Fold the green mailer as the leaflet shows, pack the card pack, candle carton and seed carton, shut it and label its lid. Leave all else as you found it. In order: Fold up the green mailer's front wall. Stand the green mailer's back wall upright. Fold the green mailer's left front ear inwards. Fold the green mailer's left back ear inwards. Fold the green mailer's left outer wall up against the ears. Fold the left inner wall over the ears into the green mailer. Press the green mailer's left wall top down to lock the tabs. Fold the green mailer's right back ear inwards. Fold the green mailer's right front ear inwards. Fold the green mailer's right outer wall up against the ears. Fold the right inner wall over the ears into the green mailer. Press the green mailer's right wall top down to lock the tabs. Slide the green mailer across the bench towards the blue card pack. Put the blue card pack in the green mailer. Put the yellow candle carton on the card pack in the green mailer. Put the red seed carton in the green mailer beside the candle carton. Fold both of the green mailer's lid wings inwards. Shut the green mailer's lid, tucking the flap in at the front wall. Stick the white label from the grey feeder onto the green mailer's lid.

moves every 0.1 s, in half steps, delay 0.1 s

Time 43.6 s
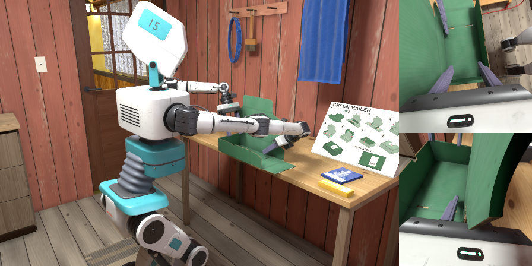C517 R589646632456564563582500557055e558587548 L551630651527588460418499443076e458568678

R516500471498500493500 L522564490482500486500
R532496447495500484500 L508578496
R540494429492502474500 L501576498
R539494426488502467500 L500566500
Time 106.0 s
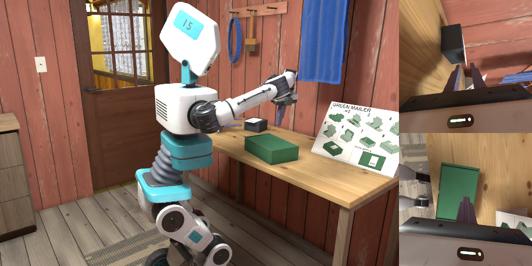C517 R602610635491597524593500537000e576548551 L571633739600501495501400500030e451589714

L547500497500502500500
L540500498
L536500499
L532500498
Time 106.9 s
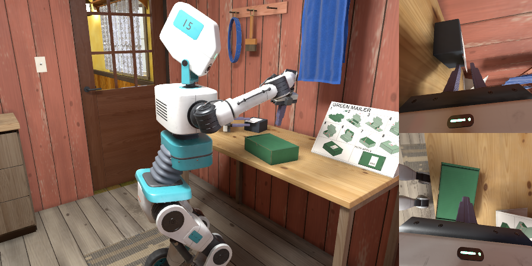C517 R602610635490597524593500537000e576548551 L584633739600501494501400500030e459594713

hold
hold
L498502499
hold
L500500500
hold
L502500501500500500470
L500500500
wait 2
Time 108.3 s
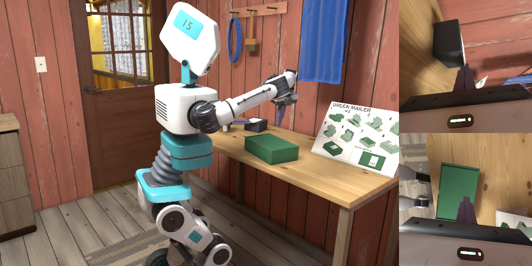C517 R602610635491597524593500537000e576548551 L584632739600500493500400500000e459594713

L502494501494500506500
L502482501487500513500
L502466501487500515500
L502456501487500515500
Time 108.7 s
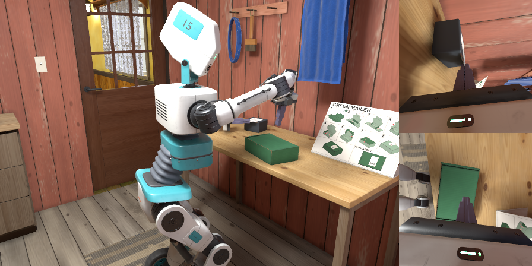C517 R602610635490597524593500537000e576548551 L584630739600506493506400506000e457589714

L499436496491502510500
L496424488
L488438441503508499500
L480458393506512494500
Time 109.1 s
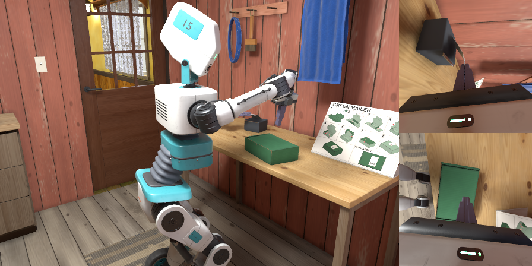C517 R602610635490597524593500537000e576548551 L584616736599511492512401511000e450581715

L478478369506514494500
L481492363504514495500
L487500361503512497500
L490504358503514499500
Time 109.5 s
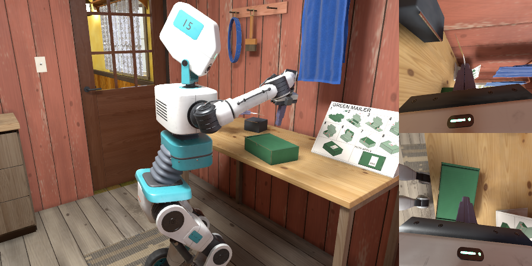C517 R602610635490597524593500537000e576548551 L580612708598508483509401506000e443579714

L492506356503516499500e508506502
L496508358500516500500
L500508359500516500500
L501512355499516502500
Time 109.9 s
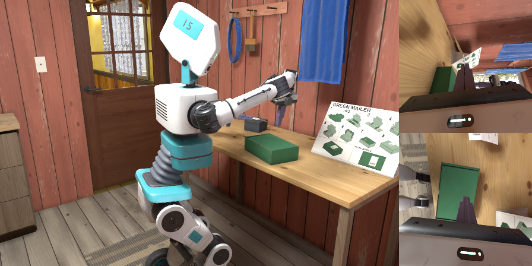C517 R602610635490597524593500537000e576548551 L578613677596508472509401505000e446583714

L507512357499518502500
L512514359499518504500
L519518363497518503500
L523524371497516503500
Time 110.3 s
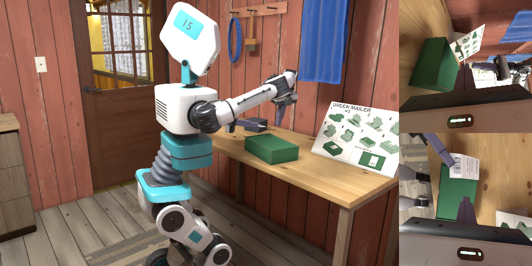C517 R602610635491597524593500537000e576548551 L580616646591509460512401505000e462592714

L523524398499512504500e595518487
L519520428499508502500e573506488
L512512464499506502500
hold
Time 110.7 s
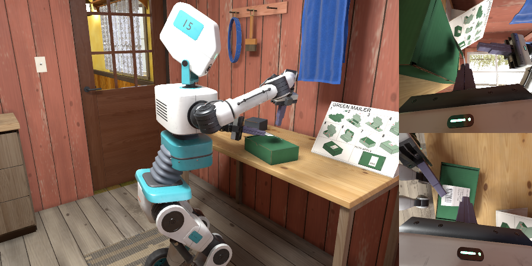C517 R602610635491597524593500537000e576548551 L585621625588509453513401505000e478595711

L500500500500500500500
hold
hold
hold
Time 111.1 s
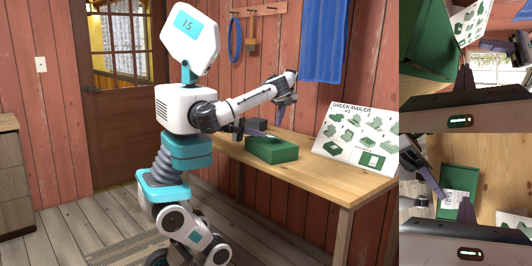C517 R602610635490597524593500537000e576548551 L585621625587510452514401505000e478595711

R500530500 L500514500498500506500
R502562501 L498528499497500510500
R503574499 L496532499493500515500e512486502
R503570499 L494526498493500516500e518474502
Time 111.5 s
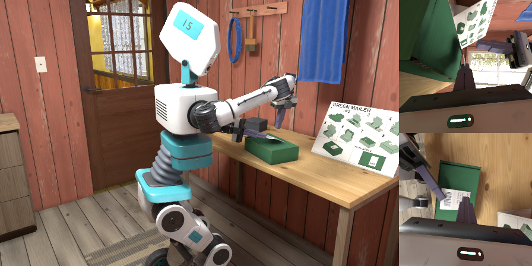C517 R602618635490597524593500537000e578553550 L585625625587513452519402507000e479594711

R500554500 L496514499496500511500
R499538502
R500530500
R500528500
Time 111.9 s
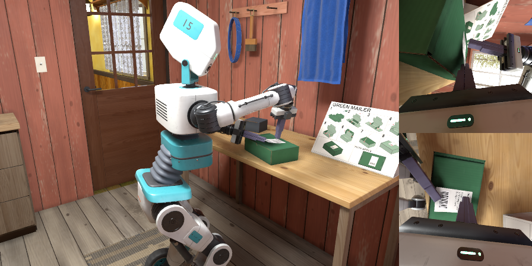C517 R602629635490597524593500537000e579557550 L584627625586517452525404510000e480592712

R500518500
hold
hold
hold
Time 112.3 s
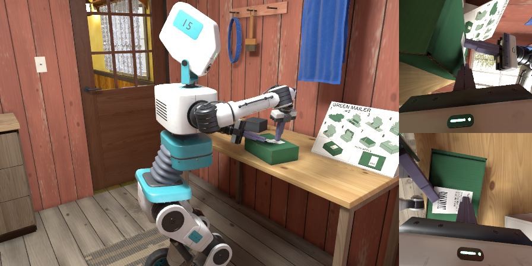C517 R602631635491597524593500537000e579558550 L584627625586517452525404510000e480592712

L500500500500500500514
hold
hold
hold
